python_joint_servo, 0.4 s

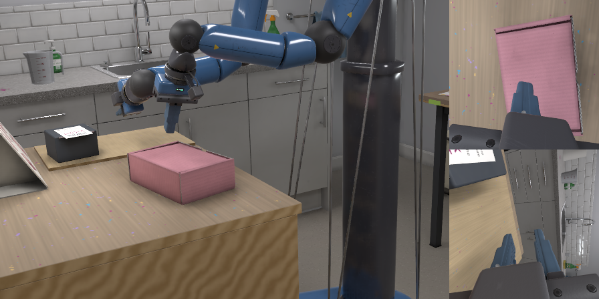R joints 7 10 77 -66 -94 5, 445 -467 137, -20 -89 -40, -8 -40 91, 30. L joints -28 26 77 17 -91 -83, 539 -101 151, 4 -34 -94, -92 36 -17, 0. Torso joints 829. Base. Camera 1332 1000 484, -63 -72 -28, -74 67 -5
right.servo_j([0.126, 0.169, 1.345, -1.150, -1.633, 0.086])
right.gripper.move(0.030)
left.servo_j([-0.488, 0.455, 1.348, 0.290, -1.596, -1.451])
left.gripper.move(0.000)
torso.move(0.829)
base.move(0.000, 0.000, 0.000)

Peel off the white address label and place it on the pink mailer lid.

right.servo_j([0.124, 0.168, 1.347, -1.151, -1.635, 0.086])
left.servo_j([-0.487, 0.453, 1.351, 0.290, -1.597, -1.452])
base.move(0.011, -0.050, 0.199)
